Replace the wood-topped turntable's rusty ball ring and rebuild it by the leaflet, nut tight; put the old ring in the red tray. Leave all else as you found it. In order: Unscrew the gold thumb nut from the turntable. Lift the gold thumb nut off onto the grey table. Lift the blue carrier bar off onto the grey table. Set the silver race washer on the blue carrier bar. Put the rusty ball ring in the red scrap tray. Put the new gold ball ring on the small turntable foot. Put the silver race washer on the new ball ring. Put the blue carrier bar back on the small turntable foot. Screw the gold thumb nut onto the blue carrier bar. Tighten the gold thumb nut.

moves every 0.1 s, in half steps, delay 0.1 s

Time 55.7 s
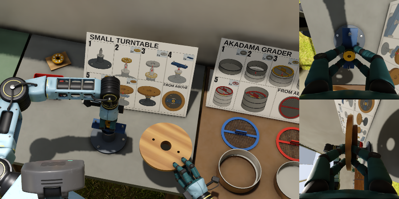C557 R560897436444489582493599508005t519489630i519510630m481510630r481489631e550909326 L497898477500600500526501597019t519518631i519483631m481483631r481517631e421844469

L498498498502652498500
L498498498502652500500
L498498498502652500500
L498498498500652500500
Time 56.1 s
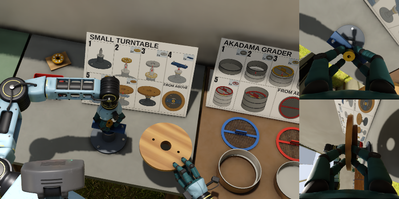C557 R560897436444489582493599508005t519489630i519510630m481510630r481489631e550908326 L497898477500600500589500546018t519517631i519483631m481483631r481517631e421844469

L498500500500654500500
L496500500500654500500e500500500
L496500500500652500500
L498498498500652500500
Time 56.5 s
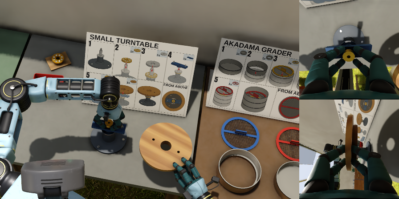C557 R560897436444489582493599508005t519489630i519510630m481510630r481489631e550908326 L497898477500600500593500465018t519517631i519483631m481483631r481517631e421845469

L498498498500652500500
L498498498500652500500
L498498498500652498500
L498498498500652498500
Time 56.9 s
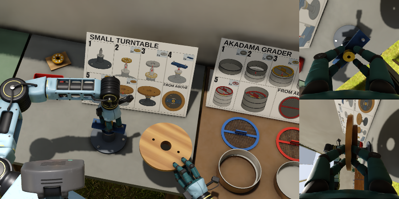C557 R560897436444489582493599508005t519489630i519510630m481510630r481489631e549908326 L497898477499600500537500407018t519517631i519483631m481483631r481517631e421845469

L498498498500652500500
L496500500500652500500
L498500500500652500500t500495500i500505500m500504500r500496500
L498500500500652500500e502496500
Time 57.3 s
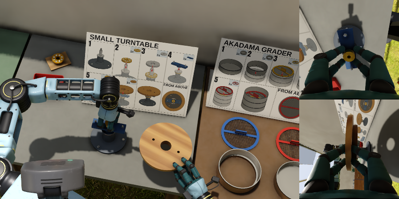C557 R560897436444489582493599508005t519489630i519510630m481510630r481489631e549908326 L497898477500600500456500410018t519517631i519483631m481483631r481517631e421846469

Re500504502 L498498498500646500500t500495500i500505500m500504500r500496500
L498498498500606500500t500495500i500505500m500504500r500496500
L498498498500562500500t500495500i500505500m500504500r500495500
Lt500495500i500505500m500504500r500501500
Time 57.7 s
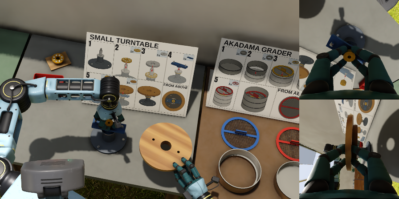C557 R560897436444489582493599508005t519489630i519510630m481510630r481489631e550908326 L497898477500600500406500466007t519511631i519488631m481487631r481513631e421846469

Lt500500499i500501500m500505500
Lt500501499m500505500
Lm500505500
L496500498500492500500t500498500i500503499m500502499r500498500
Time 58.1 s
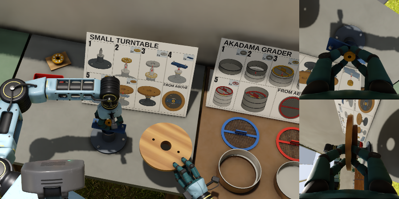C557 R560897436444489582493599508005t519489630i519510630m481510630r481489631e550908326 L497898477500600500403500477004t519510631i519490631m481490632r481514631e421846469

Ri500457463m500457463r500546451 L496500498500454500500t500495498i500507497m500507496r500493497
L496500498500410500500t500492497i500512495m500511494r500488496e498496500
L496498498500374500500t500491496i500513494m500514493r500487495
L496498498500356500500m500513494r500489496
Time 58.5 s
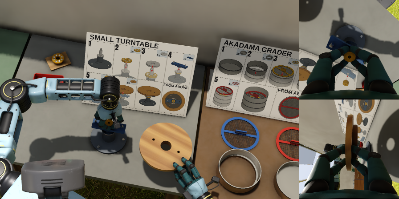C557 R560897436444489582493599508005t519489630i519510630m481510630r481489631e550908326 L497898477500600500409500459000t519508630i519493630m481492631r481511630e421846469

L496498498500350500500
L496496498500348500500
L498496498500348500500
L498496498500348500500e502490498
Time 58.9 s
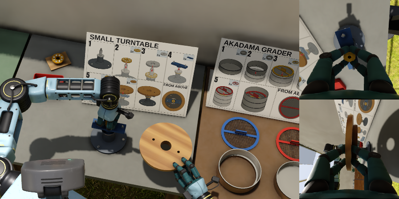C557 R560897436444489582493599508005t519489630i519510630m481510630r481489631e549908326 L497898477500600500465500406000t520507630i519494630m481492631r481510630e421846469

Re500506504 L498496496500348500500
L498496496502348500500e500490498
Re498498504 L498496496500348500500
L498496496502348498500e502500500
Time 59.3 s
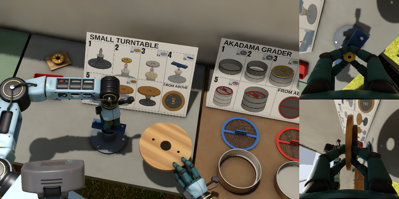C557 R560897436444489582493599508005t519489630i519510630m481510630r481489631e550909326 L497898477500600500546500411000t520507630i519494630m481492631r481510630e421844469

L498496496500346498500
L500498496500346500500
L500496496500346500500
L500496496500348500500
